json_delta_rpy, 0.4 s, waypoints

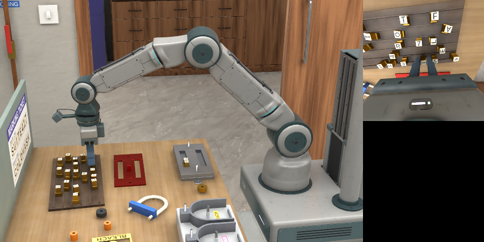R 651 -68 41, 0 -1 -100, 4 -100 1, 18. Base. Camera 578 1313 737, -13 -91 -39, -99 14 0

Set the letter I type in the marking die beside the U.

{"arm": {"position": {"x": -0.3, "y": 0.1, "z": -4.3}, "rotation": {"roll": 0.0, "pitch": -0.3, "yaw": -0.4}}}
